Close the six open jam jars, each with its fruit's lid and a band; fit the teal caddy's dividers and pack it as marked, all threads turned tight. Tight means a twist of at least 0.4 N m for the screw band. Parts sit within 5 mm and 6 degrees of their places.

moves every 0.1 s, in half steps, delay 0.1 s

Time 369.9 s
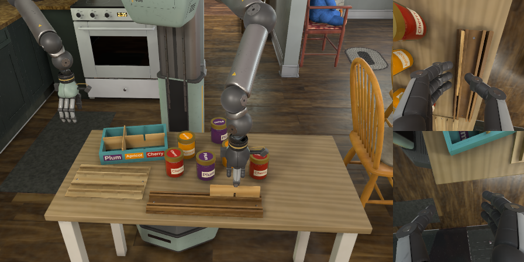C533 R370694581500600500489500401091t500445645i523554646m500553647r477554647e325584626 L531702481501599511493511401022t500521645i523481646m500481646r477481647e549584531

L502540502t500495500i500505500m500505500r500505500
L500524502t500495500i500505500m500505500r500505500
L500510504t500495500i500505500m500505500r500505500
L500502504500500500500t500495500i500505500m500505500r500505500
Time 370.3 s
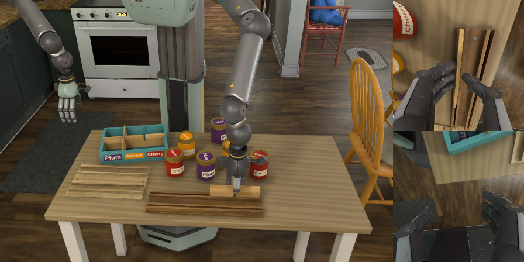C533 R370694581500600500489500401091t500445645i523554646m500553647r477554647e325584626 L532710481501599510494510401011t500515645i523487647m500487647r477487647e545590531

Lt500495500i500505500m500505500r500505500
Lt500495500i500505500m500505500r500505500
Lt500501500i500505500m500505500r500505500
Lt500494497i500503498m500503498r500503498
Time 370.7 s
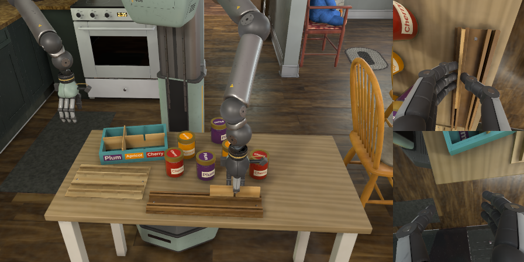C533 R370694581500600500489500401091t500445645i523554646m500553647r477554647e325584626 L531710481501599510494510401003t500512645i523491647m500491647r477491647e545591531

Lt500481489i500509495m500509495r500509495
Lt500469480i500514492m500514492r500514492
Lt500467479i500516492m500516492r500516492
L500496502t500469480
